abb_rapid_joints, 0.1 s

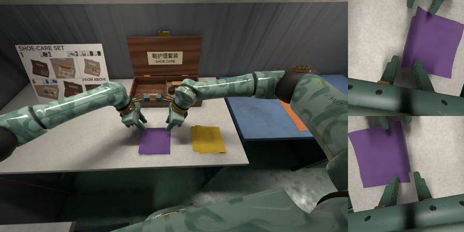R joints 85 32 -102 97 -114 62 -31, 478 -60 851, 5 36 -93, 99 -17 -1, 32. L joints 78 25 -88 84 108 -79 -21, 503 52 851, -5 -32 -95, -99 17 0, 32. Torso joints 319. Base. Head -12 52. Camera 147 -16 1348, 60 -13 -79, -21 -98 0
T_ROB_R: MoveAbsJ [85.4,31.5,-101.6,97.3,-114.1,62.2,-30.8], vmax, fine, tool0;
T_ROB_R: g_MoveTo 31.9;
T_ROB_L: MoveAbsJ [78.1,25.3,-88.4,84.0,108.2,-79.5,-20.9], vmax, fine, tool0;
T_ROB_L: g_MoveTo 32.3;
Set_torso [318.9];
Set_base [0.0,0.0,0.0];
Set_head [-12.0,52.1];

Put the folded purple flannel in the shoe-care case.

T_ROB_R: MoveAbsJ [85.0,31.5,-101.7,97.7,-115.3,61.8,-29.0], vmax, fine, tool0;
T_ROB_L: MoveAbsJ [77.7,25.1,-88.4,83.6,108.2,-79.4,-21.9], vmax, fine, tool0;
